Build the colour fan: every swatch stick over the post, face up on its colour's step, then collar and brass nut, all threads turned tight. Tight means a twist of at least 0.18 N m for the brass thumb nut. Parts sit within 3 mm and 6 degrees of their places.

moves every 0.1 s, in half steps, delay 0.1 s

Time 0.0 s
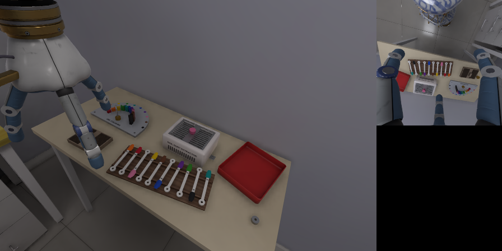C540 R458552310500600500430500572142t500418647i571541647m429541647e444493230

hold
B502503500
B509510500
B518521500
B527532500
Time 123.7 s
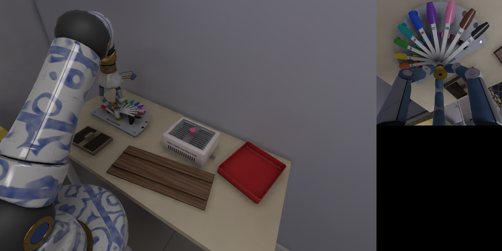C540 R430616424500600500489500401023t500482646i518511646m483510646e452527350

R500504500501508502500
R500502500501546502500
R500500500500586500500
R500500500500608500500e469490498
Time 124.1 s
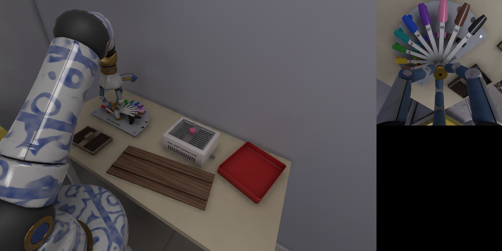C540 R430616424500600500469500405023t500483646i518510646m483510646e452527350

R500500500500612500500
R499500498502612499500
R497500500503612500500i488496495m508493495
R497500500501614502500
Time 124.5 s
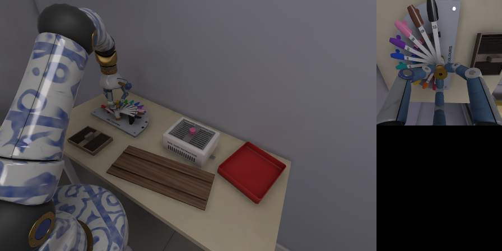C540 R431617424500600500410500456023t500482647i519510646m484510646e446525349

R498500501501612502500
R497500502500612500500
R497498502500612500500t500509496m507495496
R497498502501612502500
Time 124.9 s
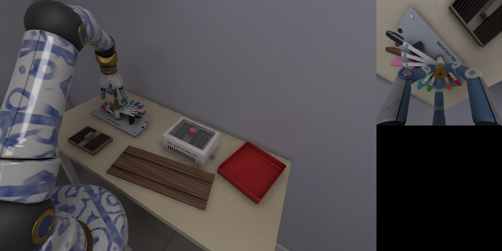C540 R431617424500600500406500535023t500481647i519510646m484508645e441524349

R497498502503612500500
R498498504503612500500
R498498504503612500500i489497496m508497497
R498498504503614500500e467502499
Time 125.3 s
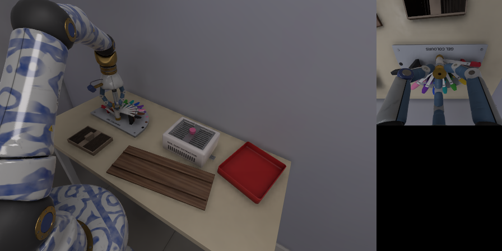C540 R431617423500600500460500592023t500480647i518509646m483508645e436523348

R496498505501614502500
R499498506501612502500
R499498506502612499500i492498497m510497496
R499498506502612499500
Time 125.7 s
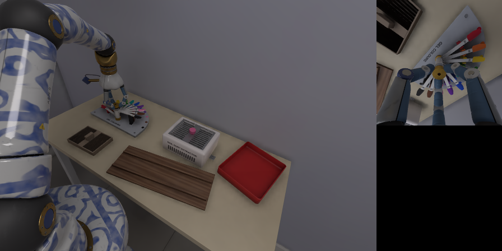C540 R430617423500600499539501592023t500480647i517509646m482508646e430524348

R501498504503612500500
R501498504503612500500
R500498503502612499500
R500498503500612500500
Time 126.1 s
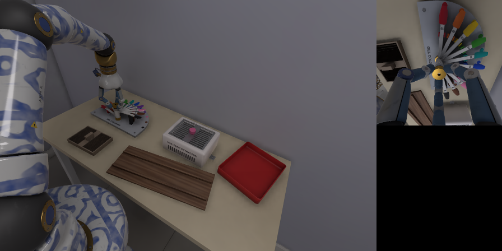C540 R430617424500600500594500535023t500482647i516509646m481509647e425525348

R501498502500612500500i493497497m511494495
R501498502502612499500e470510499
R501498502502612499500
R500498500503612500500
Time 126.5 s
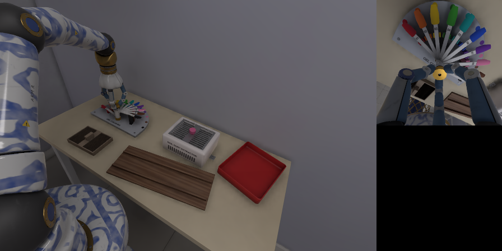C540 R430617424500600500590500457023t500483646i516510646m481510647e420527348

R500498500501612502500
R500498500500614500500
R500498500500608500500i491496496m511492494
R499498498500588500500
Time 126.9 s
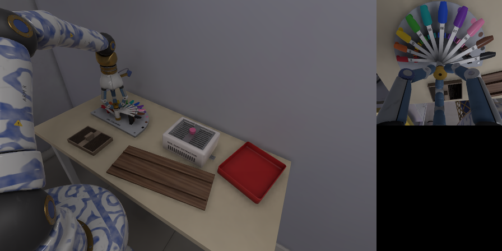C540 R431617424500600500531500405023t500483646i517510646m482511647e415529348

R497498500500568500500e480512499
R497498500500558500500
R499498498500552500500e452538502
R497498500500534500500i489498496m509491495e449544504
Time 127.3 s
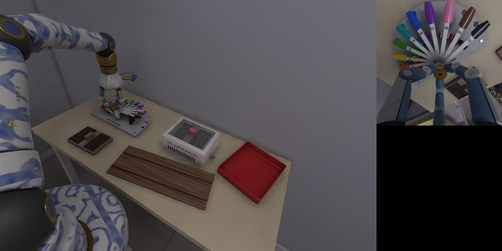C540 R431617424500600500482500402023t500483646i518509646m483511646e411531348

hold
hold
hold
Rt500506497i491498496m507493496
Rt500502499i496499499m503497499
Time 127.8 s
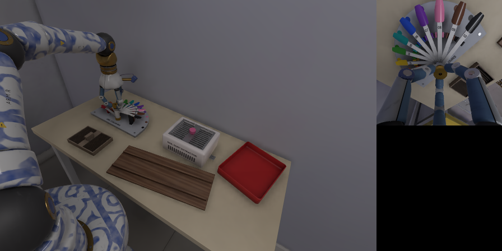C540 R431617424500600500472500404023t500482646i518510646m483511646e405537349

Rt500499500i501500500m499500500
Rt500499500i501501500m499501500
Rt500499500i501501500m498501500
R499500498500500500500t500498500i500502500m497502500
Rt500494500i502503499m495503500
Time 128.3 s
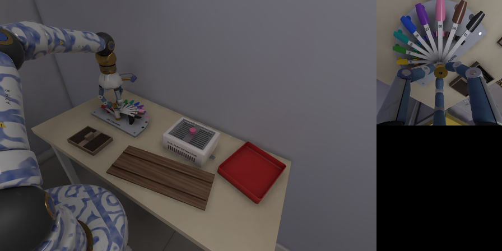C540 R430617424500600500472500404028t500480647i522511647m481512646e405537349

Rt500494500i503503499m497501500
Ri503503499
Ri500501500m499500500
R500498500500494500500i499500500
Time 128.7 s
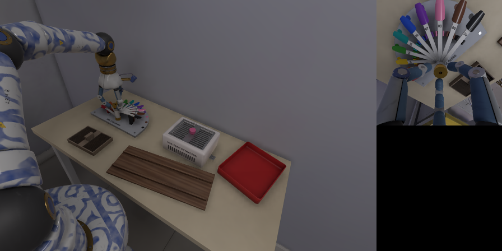C540 R430617424500600500472500404037t500474647i524514646m478513646e405537349

R500500500500460500500
R502500499500420500500
R503500500500396500500
R501498502500390500500
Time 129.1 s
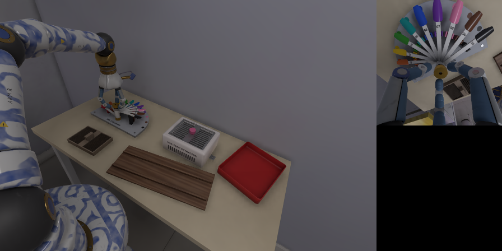C540 R430617424500600500509500400037t500474647i523514646m477513646e406535348

R500498500500390500500e516486498
R502500499500390500500
R502500499499388498500
R500498500499390498500
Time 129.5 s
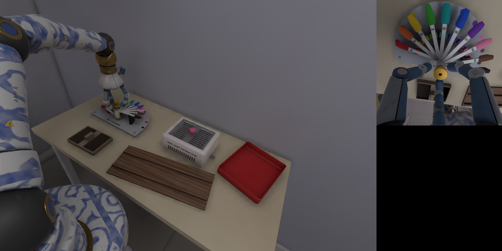C540 R430617424500600500578500437037t500474647i523514646m477513646e410532348

R500500500500390500500
R500500500498390501500
R502500499500390500500
R500498500500390500500e519490499
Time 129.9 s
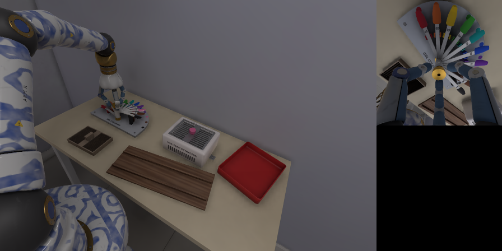C540 R430617424500600500599500511037t500474647i523514646m477513646e416529348

R500498500500390500500
R500500500499390498500
R502500499499390498500
R502500499497390500500
